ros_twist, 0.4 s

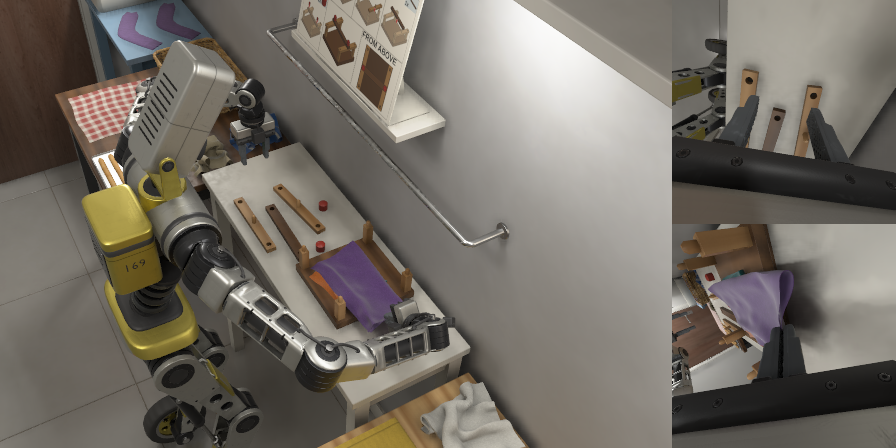R 437 -327 63, 2 78 -62, -1 -62 -78, 2. L 375 284 142, -1 0 -100, 100 -1 -1, 55. Base. Camera -246 -1232 1485, 36 61 -70, 87 -49 1

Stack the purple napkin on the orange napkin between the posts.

right_twist: {linear: {x: 0.001, y: -0.006, z: 0.002}, angular: {x: 0.00, y: 0.01, z: 0.00}}
right_gripper: {position: 0.000}
left_twist: {linear: {x: 0.000, y: 0.000, z: 0.000}, angular: {x: 0.00, y: 0.00, z: 0.00}}
left_gripper: {position: 0.055}
cmd_vel: {linear: {x: 0.000, y: 0.000}, angular: {z: 0.000}}
